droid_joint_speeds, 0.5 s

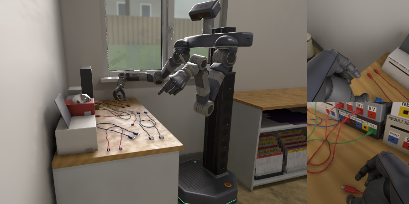R joints 72 55 -61 54 97 -84 -34, 484 -398 816, -18 59 -78, 95 30 0, 18, tips 15 24 125, 15 70 125, 6 43 74, -10 40 66, -21 39 59. L joints -3 27 21 122 3 -92 47, 526 265 996, 56 -46 -68, -64 -77 -1, 19, tips 15 -23 124, 15 -71 125, 6 -43 74, -10 -40 66, -22 -39 59. Torso joints 521. Base. Camera 1008 1091 1175, -46 -86 -23, -88 47 0

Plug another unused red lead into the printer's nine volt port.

[-0.02, -0.02, 0.00, -0.05, -0.01, 0.00, -0.06, 0.81, 0.000, 0.000, 0.000, 0.000, 0.000, 0.000, 0.000, 0.000, 0.000, 0.000, 0.000, 0.000, 0.000, 0.000, 0.000, 0.00, 0.00, 0.00, 0.00, 0.00, 0.00, 0.00, 0.80, 0.000, 0.000, 0.000, 0.000, 0.000, 0.000, 0.000, 0.000, 0.000, 0.000, 0.000, 0.000, 0.000, 0.000, 0.000, -0.001, 0.000, 0.000, 0.000]
